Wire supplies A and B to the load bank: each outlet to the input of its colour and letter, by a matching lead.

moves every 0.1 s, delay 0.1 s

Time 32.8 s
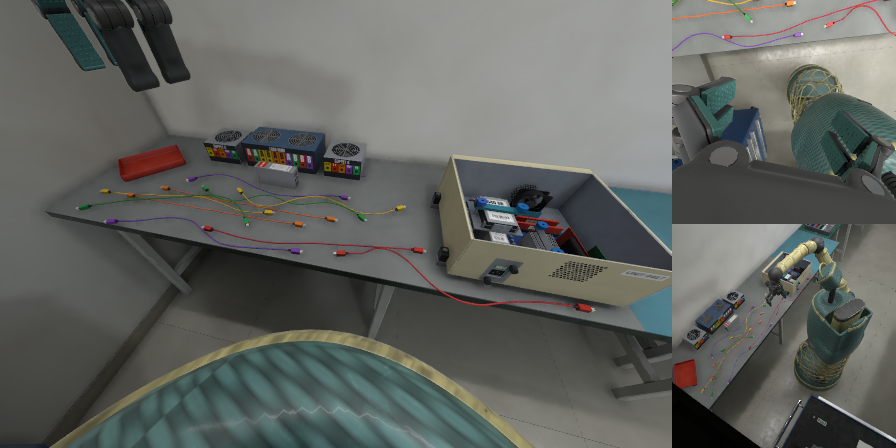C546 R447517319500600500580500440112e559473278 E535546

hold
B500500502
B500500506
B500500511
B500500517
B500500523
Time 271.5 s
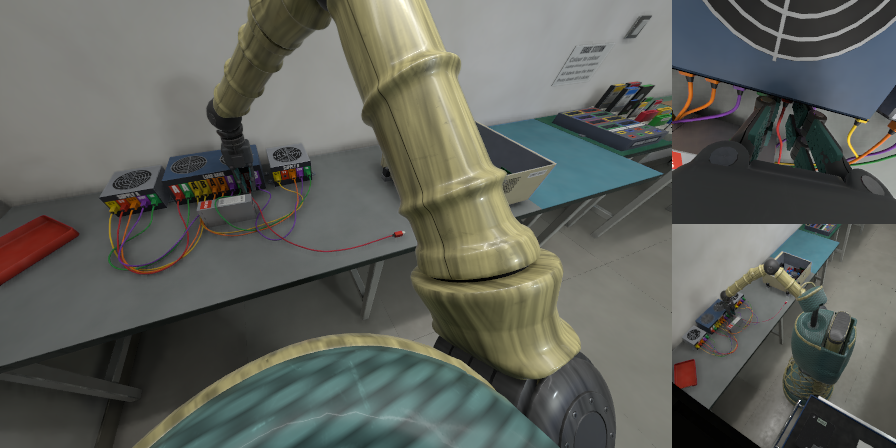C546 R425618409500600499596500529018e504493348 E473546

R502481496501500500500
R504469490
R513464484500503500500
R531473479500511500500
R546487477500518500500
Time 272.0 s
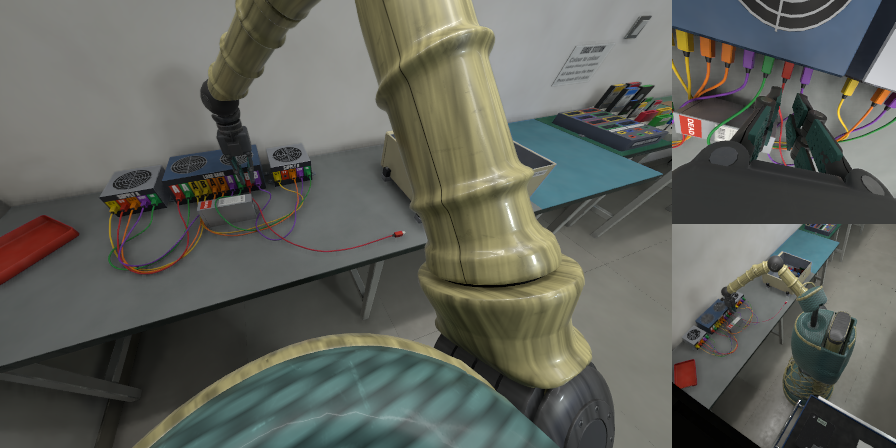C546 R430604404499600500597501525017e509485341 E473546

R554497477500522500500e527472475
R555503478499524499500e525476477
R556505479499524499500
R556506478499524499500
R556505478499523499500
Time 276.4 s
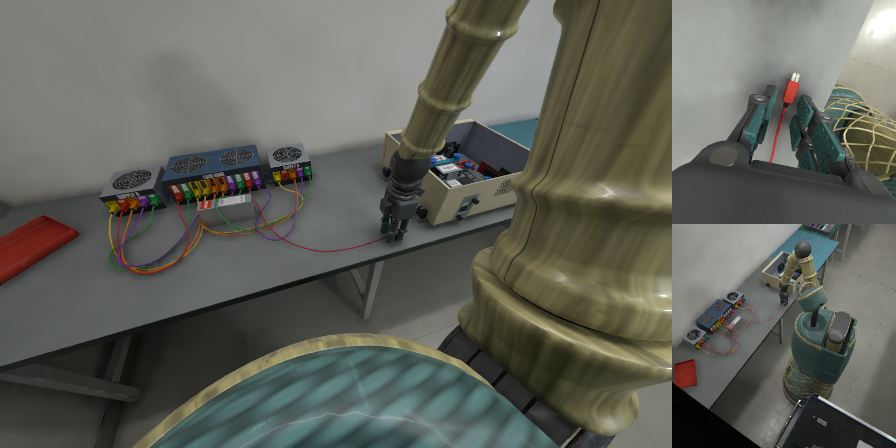C546 R543626360500600500526500403028e546458312 E473546

hold
hold
hold
R500500500500500500471
hold
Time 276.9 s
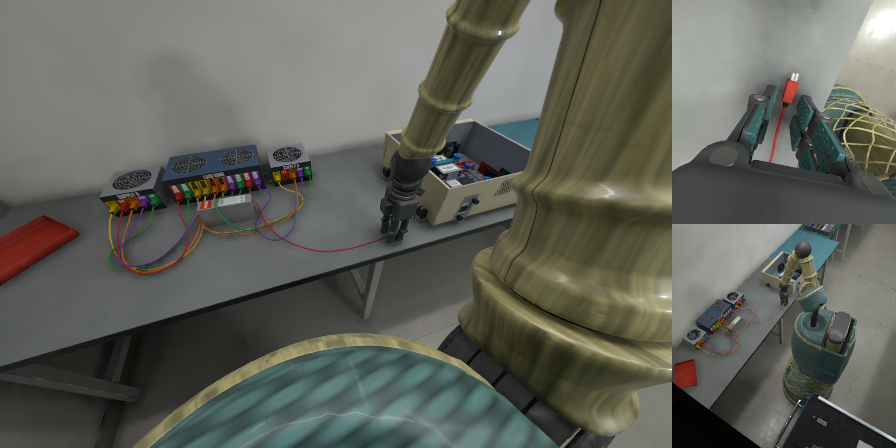C546 R543626360500600500526500403022e546458312 E473546

hold
hold
R500498500
R500493500
R498486500
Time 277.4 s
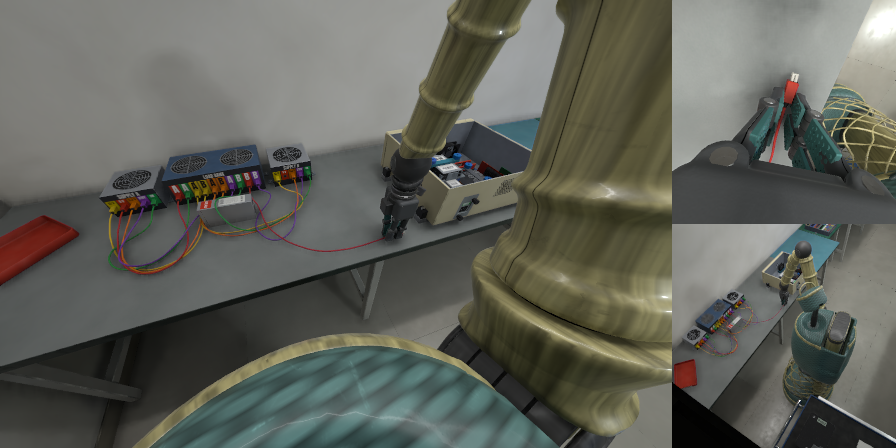C546 R543626360500600500526500403012e546458312 E473546

R493475503501499500500
R485467508500497500500e501488470
R470471517500489500500
R457482524500479500500
R450493529499473500500
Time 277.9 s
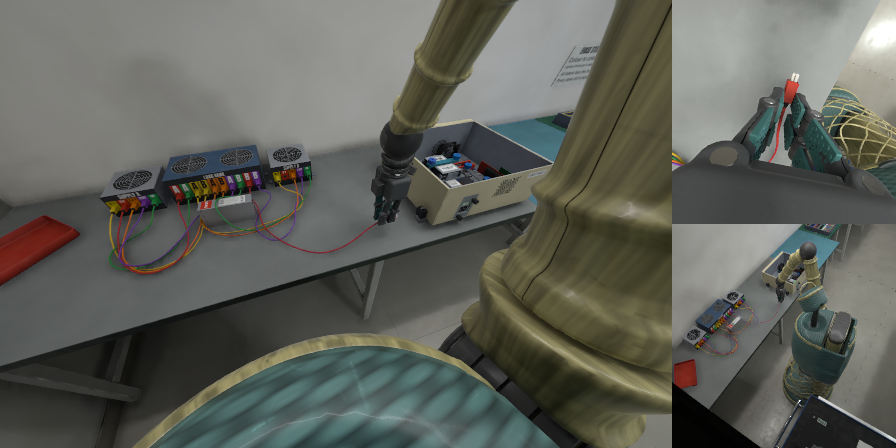C546 R533612366501600501538500407012e545454301 E473546

R449498529500470501500
R449500529500469502500
R449500529500470502500e501514531
R448500529500470501500e499515532
R448500529501469501500
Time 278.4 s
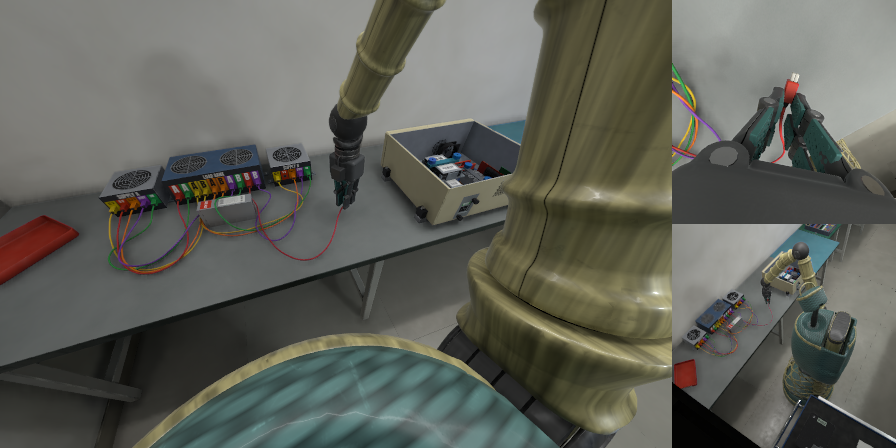C546 R506611382501600500581499442012e541459313 E473546

R448500529501469501500
R448500529500469501500
R448500529500470501500
R449501529500470502500e494525535
R451503529500471501500e493528536
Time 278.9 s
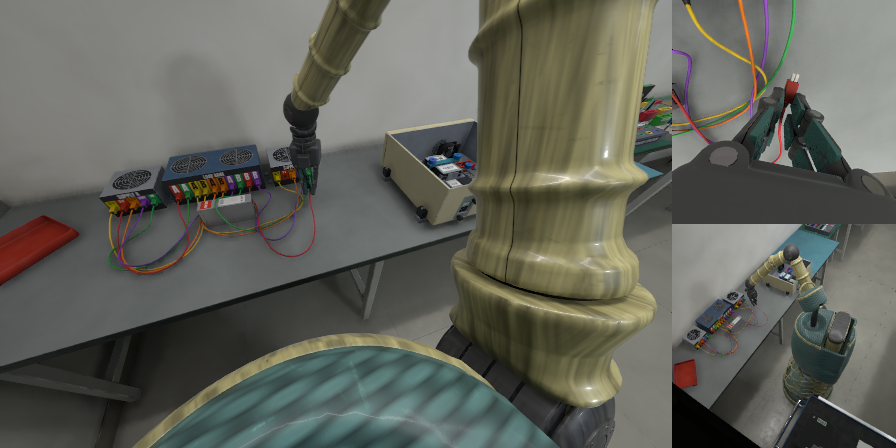C546 R478610398501600500600499496012e536469330 E473546

R456506530501474501500
R466512527501482501500
R478516522500490501500
R489515515500496501500
R496511510
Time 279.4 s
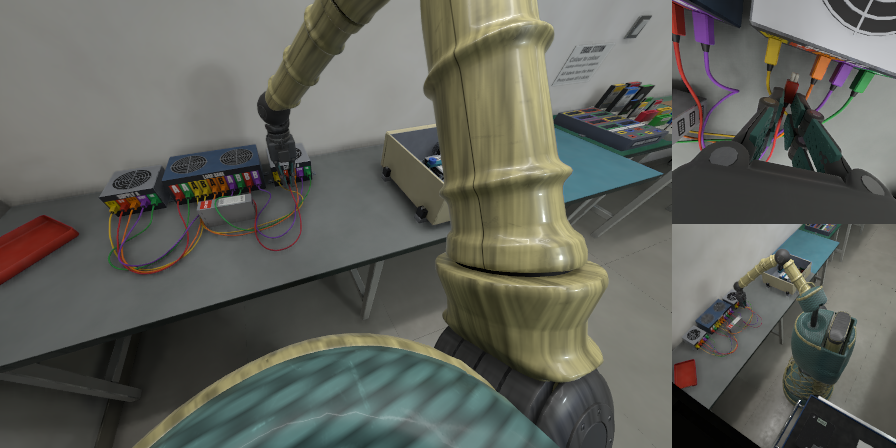C546 R459616412500600500595500531012e530483347 E473546

R499505504
hold
hold
R500501500
hold
hold
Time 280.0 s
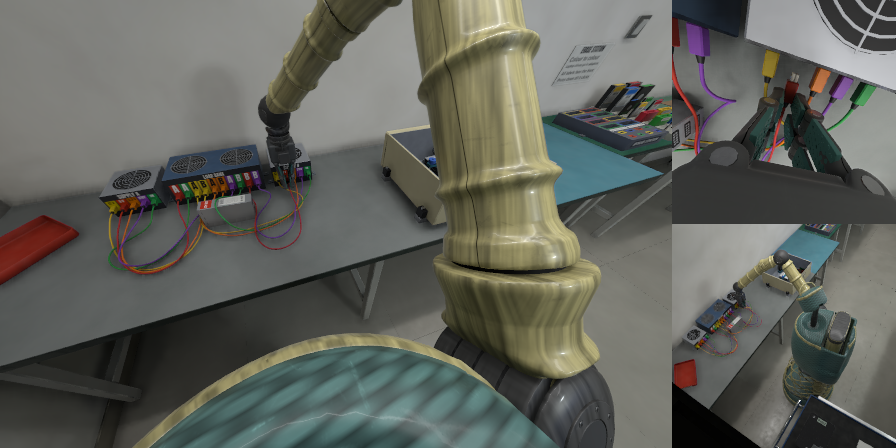C546 R459618414500600500595500531012e528486349 E473546

hold
R499500502
R497500505
R497500507
R497500507
R497500507
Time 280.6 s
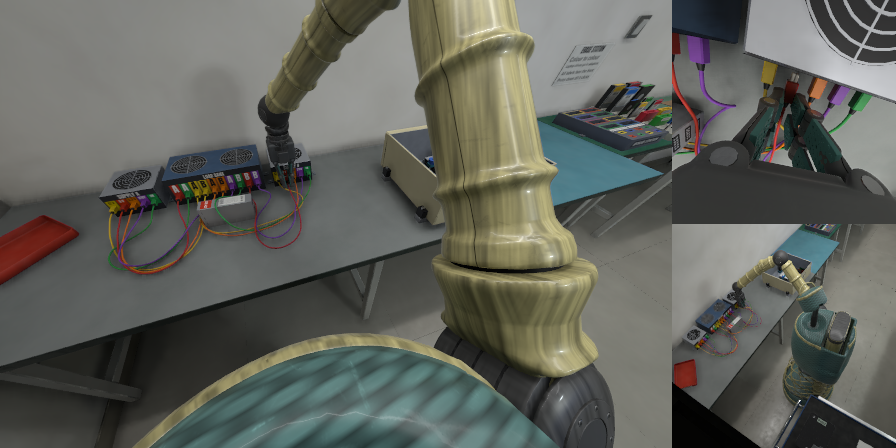C546 R458618416500600500595500531012e527487350 E473546

R497500508
R497500508
R497500508501500500500
R498500505
hold
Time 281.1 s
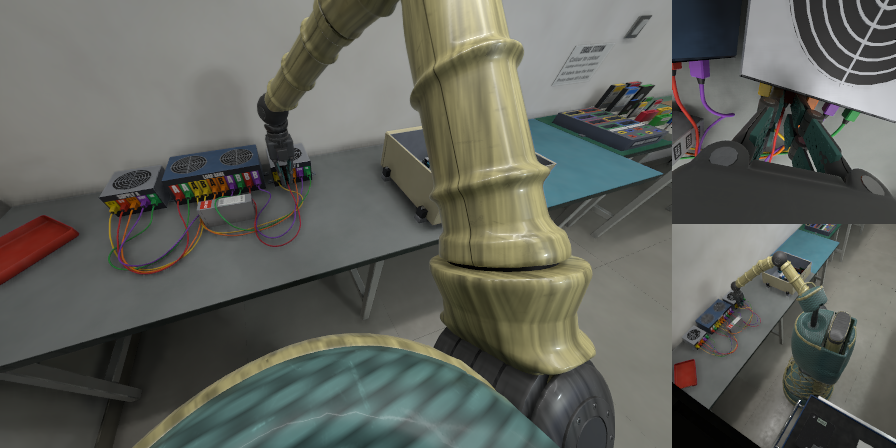C546 R457618419500600500595500531012e526489352 E473546

hold
R500500501
R500500499
R500500498
hold
hold
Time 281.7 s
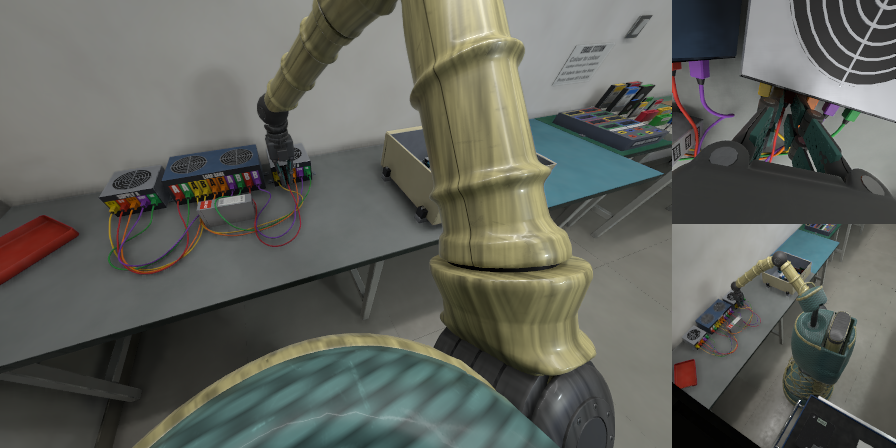C546 R457618419500600501595500530012e526488351 E473546

R500499500500500500500
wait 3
R500500499500500500510
R500500499500500500505
hold
hold
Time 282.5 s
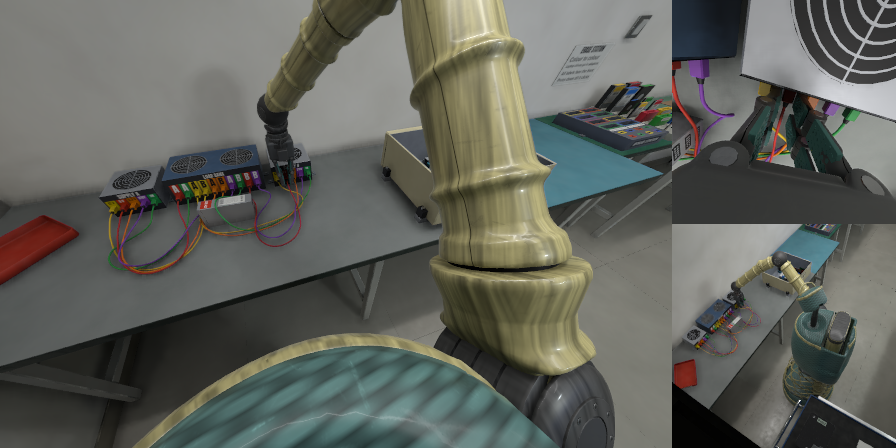C546 R457618419500600500595500531017e526489351 E473546

R500498500
R500495499
R501490497
R502485492
R504482487
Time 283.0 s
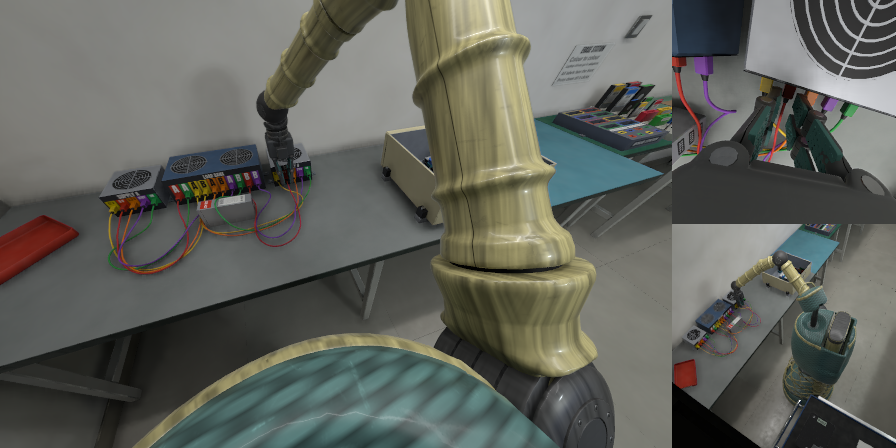C546 R457614417500600501595500530017e527486349 E473546

R506484483499500500500
R505489485
R503496491
hold
hold
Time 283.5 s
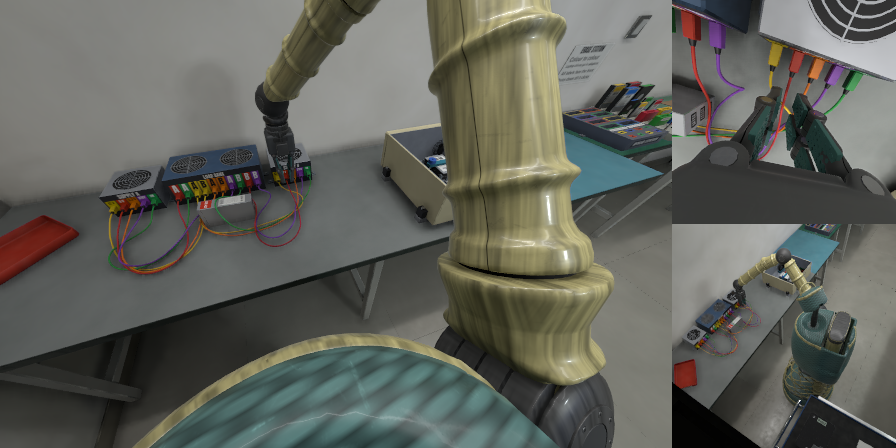C546 R459609411500600500595500530017e530481345 E473546

R501496497500500500540
R502490491500500500540
R505481483500500500540
R508474476500500500540
R510468470500500500516e520477474
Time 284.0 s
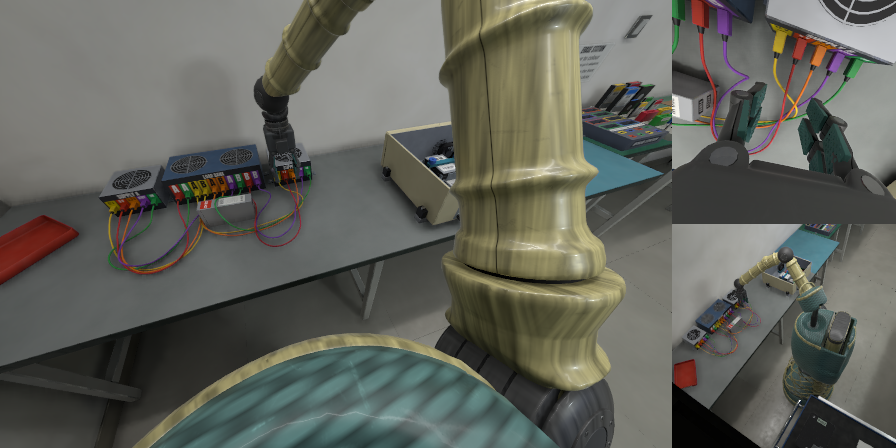C546 R461604406500600500595500530068e532477341 E473546

R511466468e522477472
R509470472e518481474
R507477478e514486479
R504485485e509491487
R503491491
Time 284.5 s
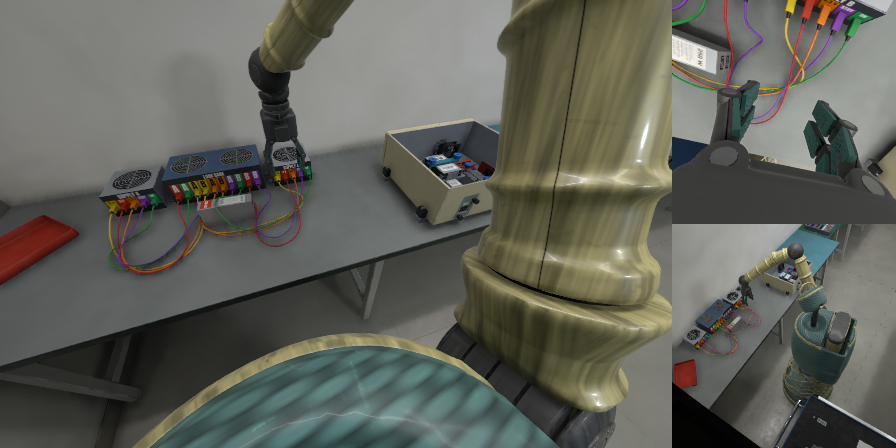C546 R466588392499600500595500530070e542466326 E473546

R501495496
hold
hold
hold
hold
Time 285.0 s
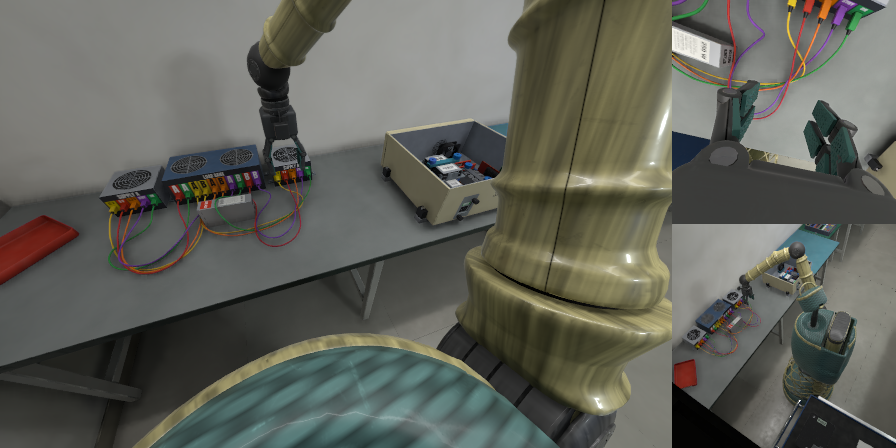C546 R466587390500600500595500530070e544465324 E473546

hold
hold
hold
hold
hold
